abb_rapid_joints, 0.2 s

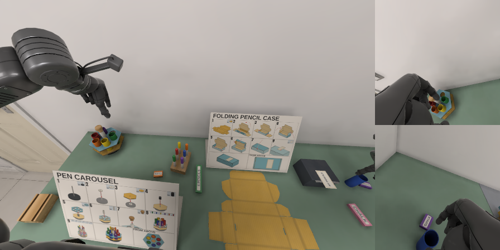R joints 57 71 -82 50 54 -55 108, 395 -770 99, 22 -6 -97, -25 -97 0, 30, tips 15 15 124, 15 78 126, 7 44 74, -10 40 66, -21 39 59. L joints 104 68 -80 128 71 -100 79, 397 301 402, 0 0 -100, -90 -43 0, 26, tips 15 -19 124, 15 -75 126, 7 -43 74, -10 -40 66, -22 -39 59. Torso joints 395. Base. Head 5 46. Camera 71 6 688, 69 6 -72, 9 -100 0
T_ROB_R: MoveAbsJ [57.3,70.9,-82.3,50.2,53.6,-55.3,108.0], vmax, fine, tool0;
T_ROB_R: g_MoveTo 30.4;
T_ROB_R: Set_thumb [14.9,15.5,124.3];
T_ROB_R: Set_index [15.1,77.9,125.8];
T_ROB_R: Set_middle [6.6,44.0,73.7];
T_ROB_R: Set_ring [-9.6,40.4,65.9];
T_ROB_R: Set_little [-21.0,38.6,59.2];
T_ROB_L: MoveAbsJ [103.8,68.3,-79.6,128.0,71.0,-100.5,79.2], vmax, fine, tool0;
T_ROB_L: g_MoveTo 25.6;
T_ROB_L: Set_thumb [14.6,-18.6,123.9];
T_ROB_L: Set_index [15.2,-75.4,125.6];
T_ROB_L: Set_middle [6.7,-43.2,73.6];
T_ROB_L: Set_ring [-9.9,-39.9,66.3];
T_ROB_L: Set_little [-21.6,-38.8,59.4];
Set_torso [394.6];
Set_base [0.0,0.0,0.0];
Set_head [5.0,46.0];

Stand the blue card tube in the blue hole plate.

T_ROB_R: MoveAbsJ [55.4,68.7,-82.3,46.9,54.0,-53.0,108.6], vmax, fine, tool0;
T_ROB_R: g_MoveTo 30.3;
T_ROB_R: Set_thumb [15.0,16.1,124.3];
T_ROB_R: Set_index [15.1,78.0,125.8];
T_ROB_R: Set_middle [6.6,43.9,73.4];
T_ROB_R: Set_ring [-9.6,40.4,65.8];
T_ROB_R: Set_little [-20.7,38.8,58.7];
T_ROB_L: g_MoveTo 25.8;
T_ROB_L: Set_thumb [14.7,-18.5,123.9];
T_ROB_L: Set_index [15.2,-75.6,125.6];
T_ROB_L: Set_middle [6.7,-43.2,73.7];
T_ROB_L: Set_ring [-10.0,-40.0,65.9];
T_ROB_L: Set_little [-21.2,-39.2,59.1];
